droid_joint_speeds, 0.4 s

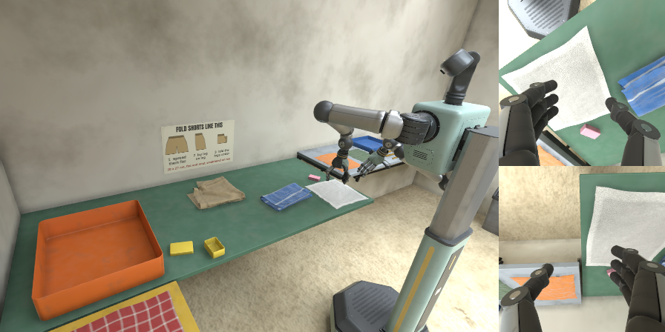R joints -11 11 -18 132 -1 -97 -71, 431 -154 155, 38 2 -93, -6 100 0, 89, tips 0 -54 145, 23 53 147, 0 53 147, -23 53 147. L joints 93 26 -117 111 -62 -11 49, 455 98 141, 8 -5 -100, 55 84 0, 73, tips 0 46 145, 23 -46 147, 0 -44 146, -23 -45 147. Torso joints 856. Base. Camera -435 1313 830, 76 -51 -42, -53 -85 7

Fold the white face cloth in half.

[0.00, 0.00, 0.00, 0.00, 0.00, 0.00, 0.00, 0.29, 0.000, 0.000, 0.000, 0.000, 0.000, 0.000, 0.000, 0.000, 0.000, 0.000, 0.000, 0.000, 0.01, 0.00, -0.06, -0.11, 0.05, 0.10, -0.51, 0.46, 0.000, 0.001, 0.000, 0.000, 0.000, 0.000, 0.000, -0.001, 0.000, 0.000, -0.001, 0.000, 0.000, 0.000, 0.000, 0.000]
